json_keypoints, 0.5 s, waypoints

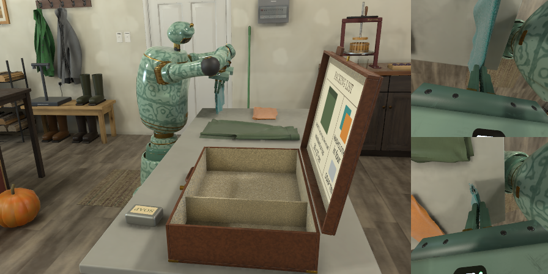R 359 -96 160, -18 8 -98, -98 0 18, 4. L 363 95 161, -18 -9 -98, -98 2 18, 4. Base. Camera 632 -2091 546, -16 94 -31, 99 16 -4
{"right": {"points": [380.0, -106.2, 277.7, 370.9, -96.1, 157.9, 347.0, -96.1, 162.2]}, "left": {"points": [385.4, 106.8, 278.6, 351.3, 95.6, 163.4, 375.3, 95.1, 158.9]}, "base": [0.0, 0.0, 0.000]}

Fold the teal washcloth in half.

{"right": {"points": [420.5, -109.1, 243.6, 397.0, -99.1, 125.8, 375.8, -99.8, 132.1]}, "left": {"points": [422.5, 103.1, 243.4, 378.1, 92.4, 131.8, 400.3, 92.6, 125.3]}}
